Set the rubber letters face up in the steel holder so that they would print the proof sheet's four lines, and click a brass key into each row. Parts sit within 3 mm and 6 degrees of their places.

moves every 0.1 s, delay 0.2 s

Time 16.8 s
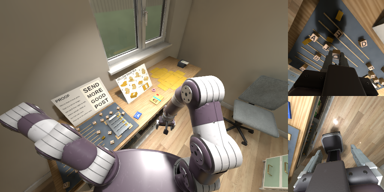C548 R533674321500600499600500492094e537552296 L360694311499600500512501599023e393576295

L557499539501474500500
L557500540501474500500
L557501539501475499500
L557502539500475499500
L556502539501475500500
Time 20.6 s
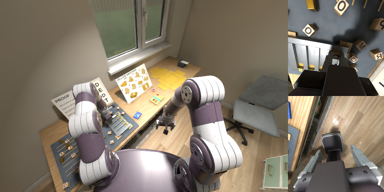C548 R532674321500600499600500492094e537551296 L417705352500600500428500570023e426583326

L501501499
hold
L500499499
hold
hold
hold
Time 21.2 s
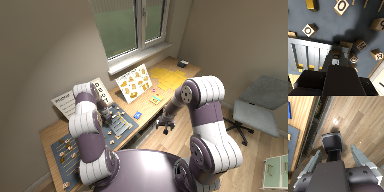C548 R532674321500600499600500492094e537551296 L417705352500600500428500570023e426583326

L500499499500500500510
L500499499500500500507
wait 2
L501498499
L501491499
L501484498500501500500
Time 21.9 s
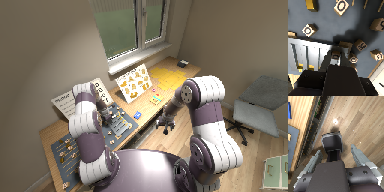C548 R532674321500600499600500492094e537551296 L417705352500600500428500570030e426583326

L501485494500505500500
L501490489500510500507
L501494479500519500500
L501495469500529500500
L502496460500537500500
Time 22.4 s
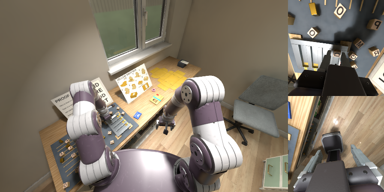C548 R532674321500600499600500492094e537551296 L417700349500600500436500577037e426577323

L502496453500543500500
L502497451500546500500
Re500500501 L503498451500546500500e493494479
Re500500502 L503499451499546500500e496497470
L502500451499546499500e491498475
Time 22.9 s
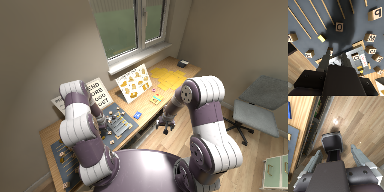C548 R532673321500600499600500492094e537551296 L418698327500600501503499600037e423572314

Re500499500 L502500451499546499500e483499484
L501501452500546500500
L501502456500542500500
L502502461500536501500
L502503471499527501500
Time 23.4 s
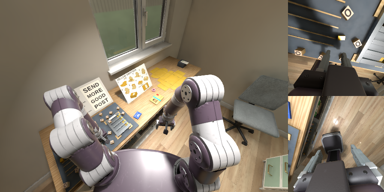C548 R532673321500600499600500492094e537551297 L418699302501600501576499565037e415572303

L501504482499517501500
L500503492499508500500
L501501497500503500500
hold
hold
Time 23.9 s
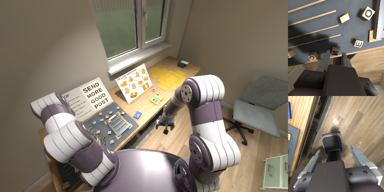C548 R532673321500600499600500492094e537551297 L419700291500600500594500535037e410574299

L499505500
L498511500500501500500
L499514500
L499514500
L500509499
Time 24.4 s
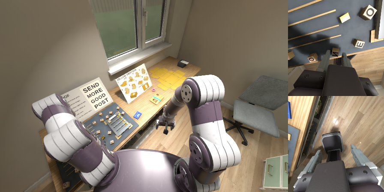C548 R532673321500600499600500492094e537551297 L418703291500600500594500534037e408579300

L501504499500500501474
hold
hold
hold
L501497499
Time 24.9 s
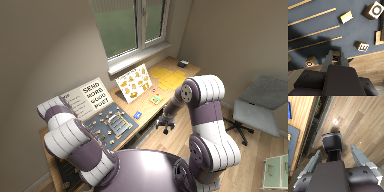C548 R532673321500600499600500492094e537551297 L418707291500600500594501534023e408582302

L501487499
L500476500
L501471505500503500500
L502474513500507499500
L503482528500514499500
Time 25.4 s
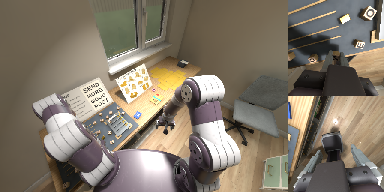C548 R533673321500600499600500492094e537551297 L418699292499600500595501532023e411573299

L503491541500520500500
L503496553500526500500
L504497560500529499500
L504498562500531499500
L503499563501531500500
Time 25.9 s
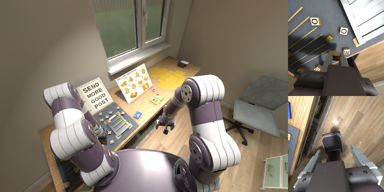C548 R532673321500600499600500492094e537551297 L420694315500600499600500495023e423567308

L504500563501531500500
L505501562501531500500
L505502557501528500500
L504504549502524500500
L503504536502518500500
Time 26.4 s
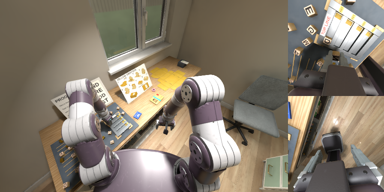C548 R532673321500600499600500492094e537551296 L422694347500600499583500444023e431573320

L502504522501511500500
L500503510501505500500
L500503502
hold
hold
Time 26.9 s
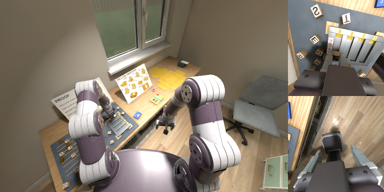C548 R532673321500600499600500492094e537551296 L423697357500600500571500430023e432578325

hold
L500500499
L500502498
L500504498500501500500
L500505498
L499505498
L499505498
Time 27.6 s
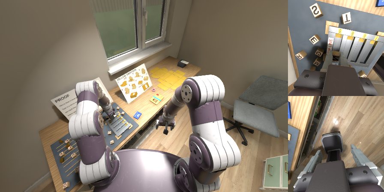C548 R532673321500600499600500492094e537551296 L422698357500600500571500430023e432580325

L500505499
L500505499
L500504498
L500504498
L500505498
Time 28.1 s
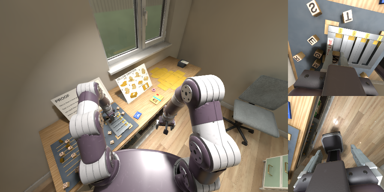C548 R532673321500600499600500492094e537551296 L422702357500600500571500429023e431582326

L499505498
L499504498
hold
hold
hold
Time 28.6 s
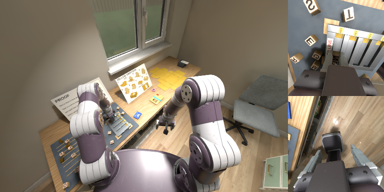C548 R532673321500600499600500492094e537551296 L421704356500600500571500429023e430584327

L500499498500500500510
L500499499499500500507
hold
L500499499500500500500
L501494499
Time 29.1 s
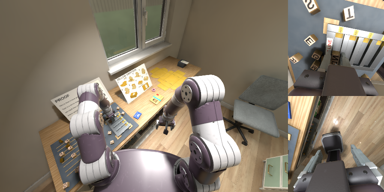C548 R532673321500600499600500492094e537551296 L421704356500600500571500429030e430585327

L501486499
L501483496500498500500
L502488490500494500500
L505493479500487500507
L508495466500479500500
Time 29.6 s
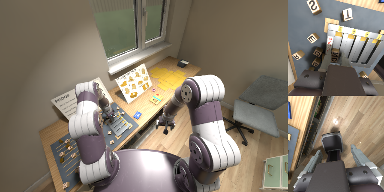C548 R532673321500600499600500492094e537551296 L422699355500600500573500432030e431580325

L510496454500471500500
L511497445500465500500
L512498440499462500500
L513499438499461500500
L512501442499464500500e498496486
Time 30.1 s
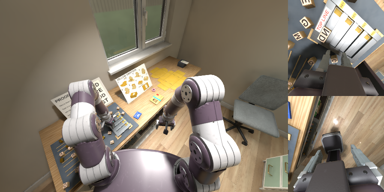C548 R532673321500600499600500492094e537551297 L427698328500600500599500486037e431572317

L511502449499468500500e495501491
L509503460499474500500
L506504473500482500500
L503503484500490500500
hold
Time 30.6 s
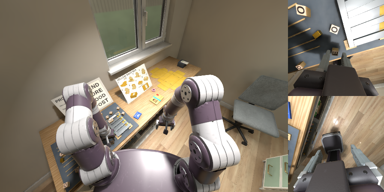C548 R532674321500600499600500492094e537551297 L431700308500600500595500531037e429573312

hold
hold
hold
L501506499
L501512499
L501514499
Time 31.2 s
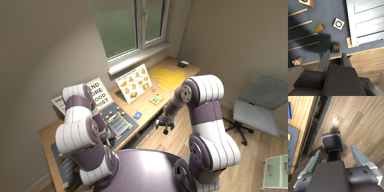C548 R532674321500600499600500492094e537551297 L431701306500600500594500534037e429575313

L501513499
L501509498
L500504499500499500474
hold
hold
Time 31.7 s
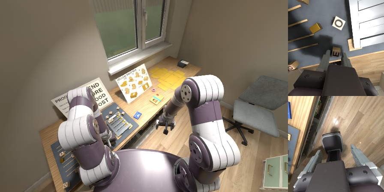C548 R532674321500600499600500492094e537551297 L432707306500600500594500534037e428581316

hold
L500497500
L500487500
L501476500
L501473502500496500500
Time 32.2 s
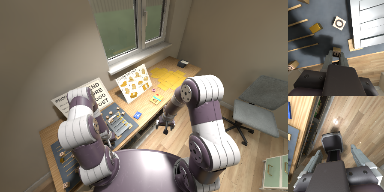C548 R532674321500600499600500492094e537551297 L432705306500600500594500535023e428579315

L500481504500494500500
L500491503
hold
hold
hold
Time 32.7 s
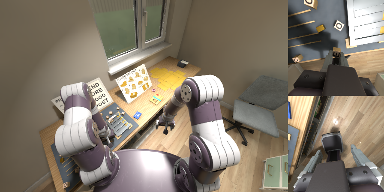C548 R532674321500600499600500492094e537551297 L432697308500600500592500540023e430571311

hold
Re500500501 Le502500494
Re500500502 Le505500488
Re500500502 L500499499e506500485
Re500500500 Le500500500
hold
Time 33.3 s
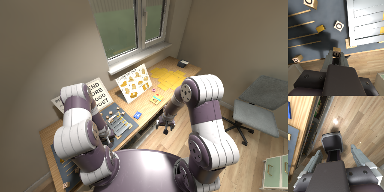C548 R532673321500600499600500492094e537551298 L432697308500600500592500540023e432570307

hold
hold
hold
L501499499
L500499504
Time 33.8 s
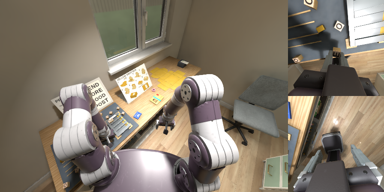C548 R532673321500600499600500492094e537551297 L431697308500600500592500540023e431570309

L499499511500497500500
L498498522500483500500
Re500500499 L497495533501466501500e503497517
Re500500498 L496493542501453501500e503496521
L496493548500446500500e505498515
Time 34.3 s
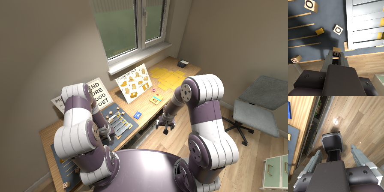C548 R532673321500600499600500492094e537551297 L431697315500600500584500554023e432570312

L496495551500443500500e506503510
Re500500501 L495496551500442501500
L495499550501442501500
L496501550501444501500
L496503545501450500500
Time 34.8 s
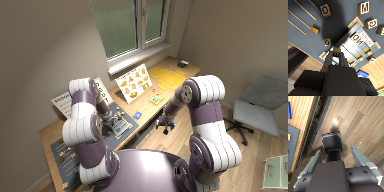C548 R532674321500600499600500492094e537551297 L428695340500600499500501600023e434572321

L497502538501458500500
L498503527501470501500
L499504517501481501500
L500510507501491500500
L500514501501497500500
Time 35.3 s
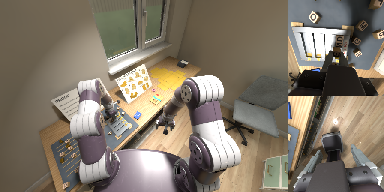C548 R532674321500600499600500492094e537551296 L427697360500600499433501574023e435580327

L500510499
hold
hold
hold
hold
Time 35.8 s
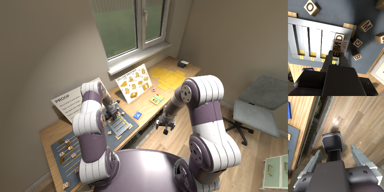C548 R532674321500600499600500492094e537551297 L427701361500600500429500570023e434583328

L500500499
L500502499500499500500
L500504498
L500505498
L499505498
L499504498
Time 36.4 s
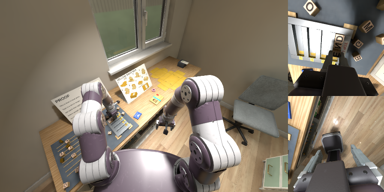C548 R532674321500600499600500492094e537552297 L426703361500600500428500570023e434584329

L500504498
L500503498
hold
hold
hold
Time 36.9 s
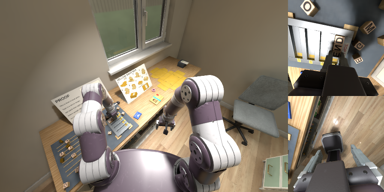C548 R532674321500600499600500492094e537551297 L426705361500600500428500570023e433586329

L500499499500500500500
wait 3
L500499499500500500510
L500499499500500500507
hold
hold
L501497499
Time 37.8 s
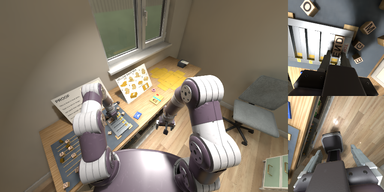C548 R532674321500600499600500492094e537551297 L426705361500600500428500570030e433586329

L501490499
L501485500500502500500
L501487504500506500500
L502493511500512500507
L504496523500521500500
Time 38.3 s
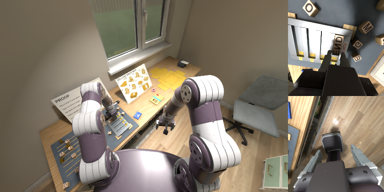C548 R532674321500600499600500492094e537551297 L426701361500600500430500571030e434583328

L505498532500531500500
L506499540500538500500
L506499543500541500500
L505500540501539500500
L505501533501533500500
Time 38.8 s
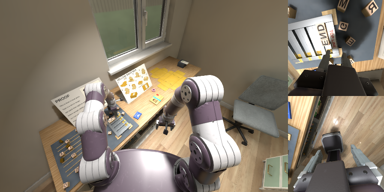C548 R532674321500600499600500492094e537551297 L428700377500600499473500596037e437591333

L504501523501523500500
L502501513501513500500
L501501505501506500500
hold
hold
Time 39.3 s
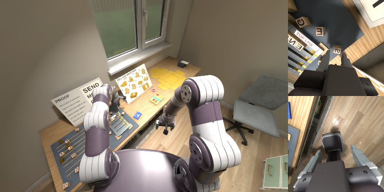C548 R532674321500600499600500492094e537551296 L430701390500600500517500598037e438600337

L500504499500500500500
L500510499500501500500
L501514499
L501513499
L501509499
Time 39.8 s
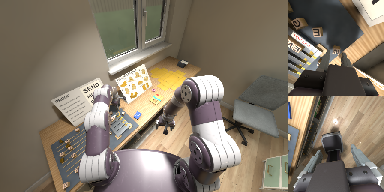C548 R532674321500600499600500492094e537551296 L430704390500600500519500598037e438603337

L500504499500500500474
hold
hold
hold
L501497499
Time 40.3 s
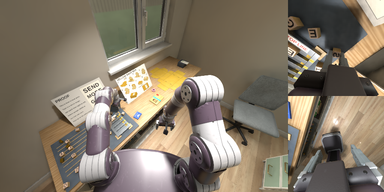C548 R532674321500600499600500492094e537551296 L430708390500600500519500598023e438606338

L501486499
L501475498500499500500
L500472494500495500500
L500476489500490500500
L501484481500480500500
L501492473499471500500
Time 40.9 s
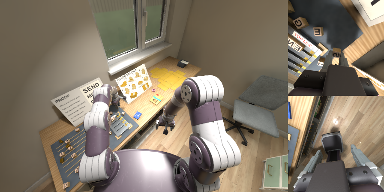C548 R532674321500600499600500492094e537551296 L430699389500600500514500599023e438595335

L501498466499463500500
L501499462500458500500
L501500463500460500500
L501500468499465500500
L501501477499475500500
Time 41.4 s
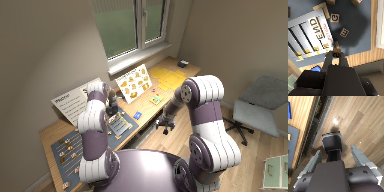C548 R532674321500600499600500492094e537551297 L430696373500600501455499590023e438583330

L501503486499484500500
L500509493
L500514497500498500500
L500510499
hold
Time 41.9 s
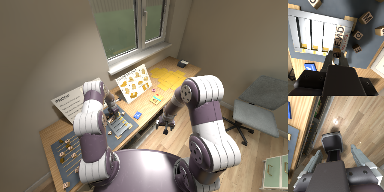C548 R532674321500600499600500492094e537552297 L430699365500600499429501570023e437584329

hold
hold
L501500499
L500502499
L500504499
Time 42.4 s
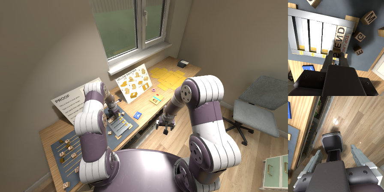C548 R532674321500600499600500492094e537551297 L430701365500600500429500570023e437584329

L500504499
L500504498
L499505498
L499505498
L499505498
